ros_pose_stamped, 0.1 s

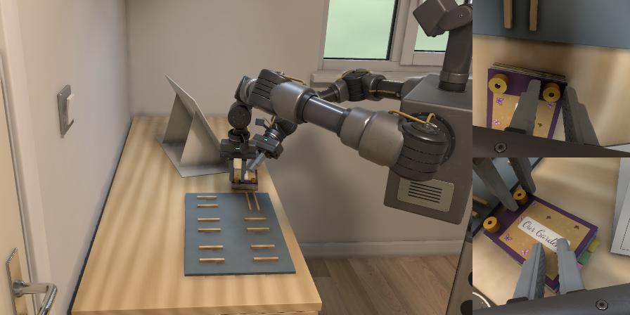R 621 -67 857, 21 77 -60, 97 -26 0, 14. L 615 34 859, 0 0 -100, 89 46 0, 25. Base. Camera -55 1259 1483, 45 -81 -37, -87 -50 4
right_pose: {position: {x: 0.6214, y: -0.0669, z: 0.8572}, orientation: {x: -0.708, y: -0.546, z: -0.355, w: 0.271}}
right_gripper: {position: 0.0141}
left_pose: {position: {x: 0.6153, y: 0.0339, z: 0.8593}, orientation: {x: 0.517, y: 0.856, z: 0.002, w: 0.001}}
left_gripper: {position: 0.0252}
base: {forward: 0.0000, left: 0.0000, turn_left: 0.000}

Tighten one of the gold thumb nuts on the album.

right_pose: {position: {x: 0.6207, y: -0.0678, z: 0.8488}, orientation: {x: -0.712, y: -0.548, z: -0.347, w: 0.269}}
left_pose: {position: {x: 0.6166, y: 0.0336, z: 0.8584}, orientation: {x: 0.307, y: 0.952, z: 0.001, w: -0.001}}
